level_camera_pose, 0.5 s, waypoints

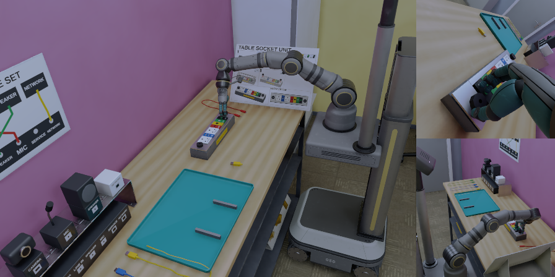R -2 832 1446, 0 100 0, -25 0 -97, 36, tips 8 13 104, 20 62 105, 5 62 105. Base. Camera 900, -5 56 83, 100 10 0
R500708611500600500475500403036t500500500i500500500m500500500 B500500500

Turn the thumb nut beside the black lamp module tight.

R499708605500600500475500403022t508505500m500499500
